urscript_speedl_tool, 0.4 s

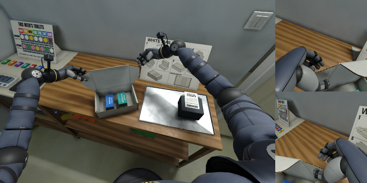R 11 413 561, -73 64 -25, -24 10 97, 28, tips 15 28 124, 21 70 125, 4 71 125, -13 72 121, -27 74 109. L -295 450 485, 77 63 12, 24 -10 -97, 34, tips 15 -22 124, 21 -72 125, 4 -71 125, -12 -72 121, -27 -74 110. Base. Head -14 50. Camera 636, 0 77 64, 100 0 0

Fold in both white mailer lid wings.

speedl(in_tool([-0.015, 0.003, 0.022, 0.00, 0.01, 0.00]), a=5) # right
rq_move(166) # right
set_thumb([0.000, 0.000, 0.000]) # right
set_index([0.000, 0.000, 0.000]) # right
set_middle([0.000, 0.000, 0.000]) # right
set_ring([0.000, 0.000, 0.000]) # right
set_little([0.000, 0.000, 0.000]) # right
speedl(in_tool([-0.004, -0.002, -0.003, 0.01, -0.02, 0.00]), a=5) # left
rq_move(164) # left
set_thumb([0.000, 0.000, 0.000]) # left
set_index([0.000, 0.000, 0.000]) # left
set_middle([0.000, 0.000, 0.000]) # left
set_ring([0.000, 0.000, 0.000]) # left
set_little([0.000, 0.000, 0.000]) # left
set_base([0.000, 0.000, 0.000])
set_head([0.00, 0.00])
